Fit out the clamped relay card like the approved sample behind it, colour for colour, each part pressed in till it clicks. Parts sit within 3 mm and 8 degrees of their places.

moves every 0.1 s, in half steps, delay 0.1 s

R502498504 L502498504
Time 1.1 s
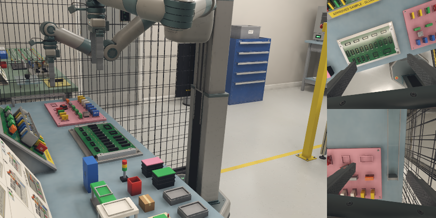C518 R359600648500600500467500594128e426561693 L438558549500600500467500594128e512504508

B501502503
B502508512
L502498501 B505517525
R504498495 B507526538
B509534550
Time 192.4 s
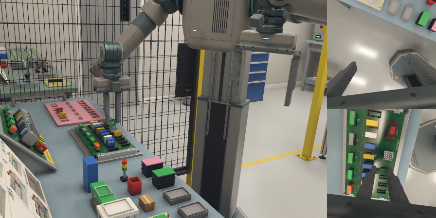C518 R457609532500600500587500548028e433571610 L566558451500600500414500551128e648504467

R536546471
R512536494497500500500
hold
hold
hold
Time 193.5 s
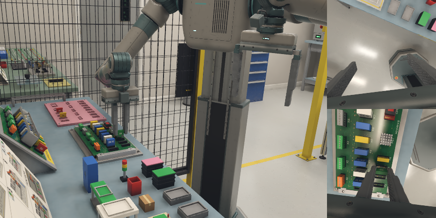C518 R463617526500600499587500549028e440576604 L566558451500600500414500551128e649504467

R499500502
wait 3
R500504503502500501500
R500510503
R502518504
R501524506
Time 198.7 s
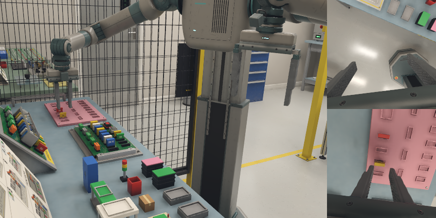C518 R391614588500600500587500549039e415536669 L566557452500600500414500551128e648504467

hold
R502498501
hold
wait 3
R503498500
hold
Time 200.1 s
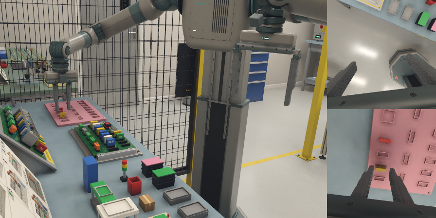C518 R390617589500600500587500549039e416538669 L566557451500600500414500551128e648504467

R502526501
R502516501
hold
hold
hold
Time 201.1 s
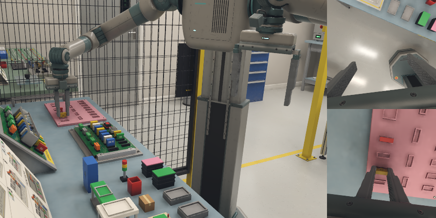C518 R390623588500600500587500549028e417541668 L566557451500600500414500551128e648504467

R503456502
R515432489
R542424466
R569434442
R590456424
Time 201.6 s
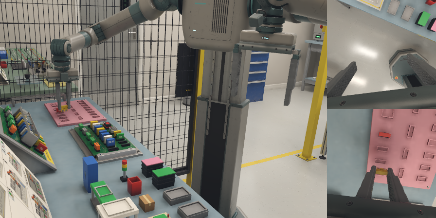C518 R394612585500600499587500549028e415537668 L566557452500600500414500551128e648504467

R598476416
R602490411500500500500
R602496411
R602498411
R602498411e522566395
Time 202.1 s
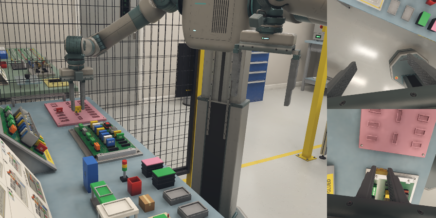C518 R415608566500600500587500549028e417550653 L566558451500600500414500551128e648504467

R602498411e525560390
R602498411
R602498411
R601498412
R602498413
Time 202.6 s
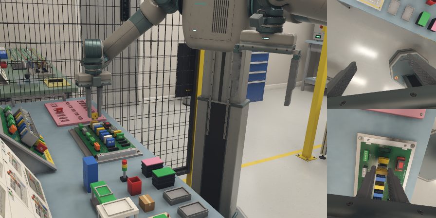C518 R436608547500600500587500548028e423564630 L566558451500600500414500551128e648504467

R602498413
R601500412e550528386
R598506413e551522392
R593518416e560522403
R577532435e560526430
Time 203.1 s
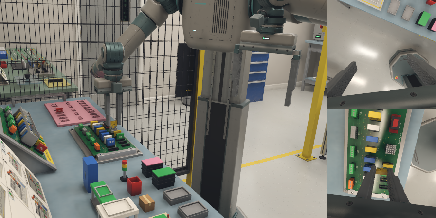C518 R458609527500600500587500549028e434572605 L566558451500600500414500551128e648504467

R550544462
R522542486
hold
hold
R498500503
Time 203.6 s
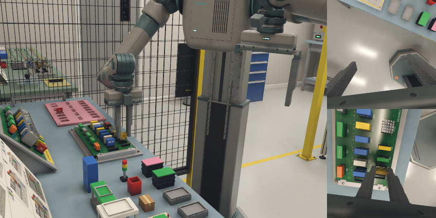C518 R467617520500600500587500549028e443576597 L566558451500600500414500551128e649504467

hold
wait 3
R498498503
hold
hold
hold
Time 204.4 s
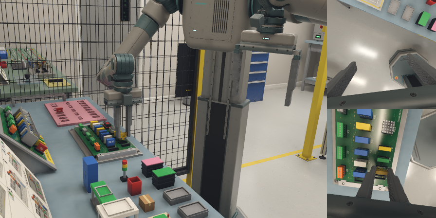C518 R466617520500600500587500549028e443576598 L566558451500600500414500551128e649504467

R500504503
R500512503
R500520503
R499524504
R501526506
R500528507
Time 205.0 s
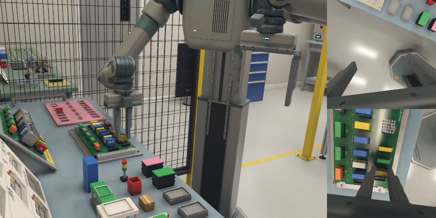C518 R466620520500600500587500549028e443577598 L566558451500600500414500551128e649504467

R499526509
R499524509
R498508506
R499494504
R500490503
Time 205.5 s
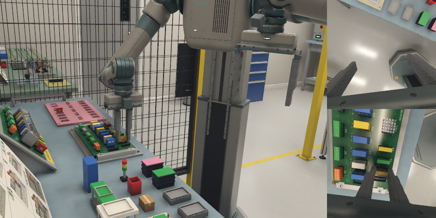C518 R466620520500600499587501549028e444577599 L566558451500600500414500551128e648504467

hold
hold
hold
hold
R500498503500500500500
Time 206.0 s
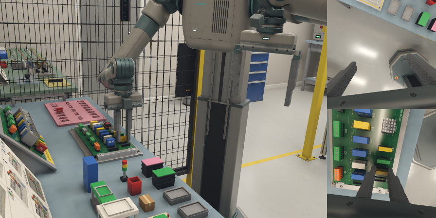C518 R466620520500600499587501548028e444578599 L566558451500600500414500551128e649504467

hold
hold
hold
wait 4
R499498502500500500510
R499498502500500500508
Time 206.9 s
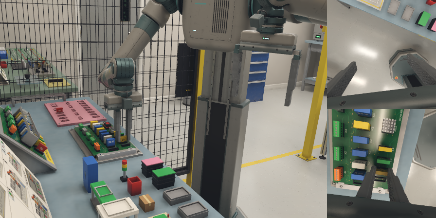C518 R466620520500600499588501548028e444577599 L566558451500600500414500551128e649504467

hold
R494482508
R488456516
R466444537
R441454561
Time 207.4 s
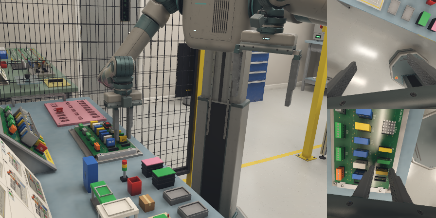C518 R465616521500600499588501548036e442576600 L566558451500600500414500551128e649504467

R419474585503500500500e443476579
R409488595503500500503e438470596
R405496597
R406500595
R408500594
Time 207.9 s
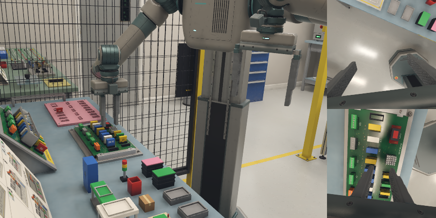C518 R450612537500600500587500548039e432572615 L566557451500600500414500551128e649504467

R408498594500500500500
R408498596
R408498596e460440609
R408498596e463432606
R408498594
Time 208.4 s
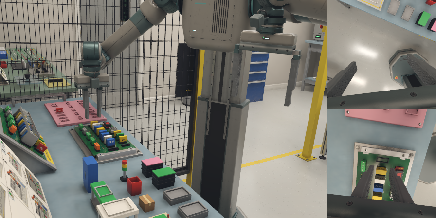C518 R429612557500600500587500549039e423562640 L566558451500600500414500551128e649504467

R408498594
R408498594
R408498594
R409498595
R409498595
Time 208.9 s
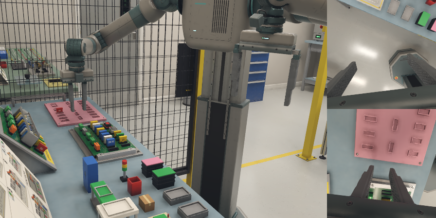C518 R409612577500600500587500549039e417545662 L566557451500600500414500551128e648504467

R408498596
R409500595
R412502592
R424510578
R441518561
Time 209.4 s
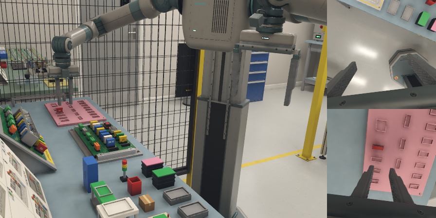C518 R389612598500600500587500549039e415527677 L566557452500600500414500551128e648504467

R465520539
R485512521
hold
hold
hold
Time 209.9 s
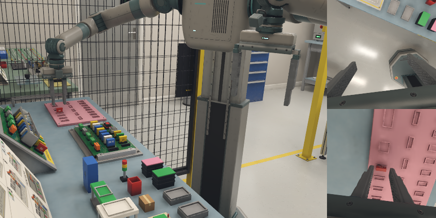C518 R380615606500600500587500549039e415524680 L566557451500600500414500551128e648504467

hold
hold
R504498501
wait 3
R503510500
R502524497
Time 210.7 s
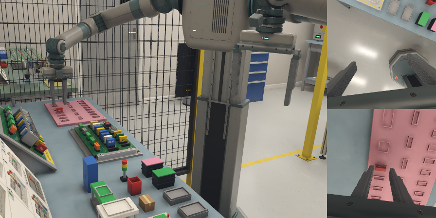C518 R381615606500600500587500549039e416524680 L566557451500600500414500551128e648504467

R502534497
R500534497
R502526501
R502516501
hold
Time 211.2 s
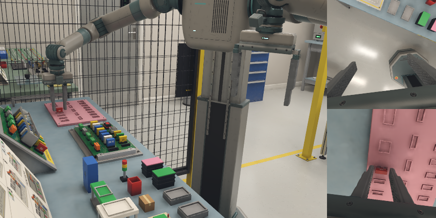C518 R381622605500600500587500549039e417530678 L566557451500600500414500551128e648504467

hold
hold
R502498501500500500461
hold
hold
hold
